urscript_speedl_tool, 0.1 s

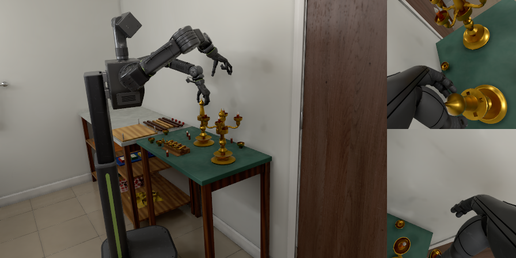R 139 212 1693, 0 100 0, 95 0 31, 81, tips 13 -11 103, 20 89 104, 5 90 105, -8 34 56, -18 33 50. L 26 417 1931, -23 95 21, -74 -31 60, 38, tips 13 -14 104, 20 -65 105, 5 -64 105, -8 -34 50, -19 -34 45. Base. Camera 695, -2 29 96, 100 6 0

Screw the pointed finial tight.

speedl(in_tool([0.000, 0.000, 0.000, 0.00, 0.00, 0.00]), a=5) # right
rq_move(0) # right
set_thumb([0.000, 0.000, 0.000]) # right
set_index([0.000, 0.000, 0.000]) # right
set_middle([0.000, 0.000, 0.000]) # right
set_ring([0.000, 0.000, 0.000]) # right
set_little([0.000, 0.000, 0.000]) # right
speedl(in_tool([0.000, 0.000, 0.000, -0.29, 0.66, -1.97]), a=5) # left
rq_move(135) # left
set_thumb([0.000, 0.000, 0.000]) # left
set_index([-0.005, 0.014, 0.000]) # left
set_middle([0.000, 0.000, 0.000]) # left
set_ring([0.000, 0.005, 0.014]) # left
set_little([0.000, 0.000, 0.000]) # left
set_base([0.000, 0.000, 0.00])
